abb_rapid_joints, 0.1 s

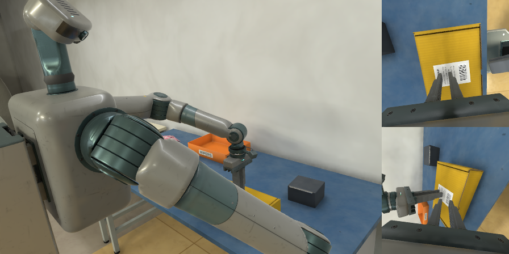R joints 43 32 -86 130 -6 -81 -7, 534 -35 148, 76 27 -59, -61 -4 -79, 21. L joints 81 9 -106 73 87 -70 -22, 650 1 101, -2 0 -100, -100 -4 2, 20. Torso joints 822. Base. Camera -156 -707 751, 61 73 -31, 74 -66 -11
T_ROB_R: MoveAbsJ [42.6,32.4,-85.9,130.3,-6.4,-81.5,-6.9], vmax, fine, tool0;
T_ROB_R: g_MoveTo 21.3;
T_ROB_L: MoveAbsJ [80.6,9.3,-106.4,73.3,86.6,-70.5,-22.1], vmax, fine, tool0;
T_ROB_L: g_MoveTo 20.1;
Set_torso [821.5];
Set_base [0.0,0.0,0.0];

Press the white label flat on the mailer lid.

T_ROB_R: MoveAbsJ [46.2,32.4,-83.5,131.8,5.4,-88.2,-9.1], vmax, fine, tool0;
T_ROB_R: g_MoveTo 22.7;
T_ROB_L: MoveAbsJ [80.7,10.0,-106.6,75.8,86.0,-70.4,-20.2], vmax, fine, tool0;
Set_base [0.0,-0.1,0.0];
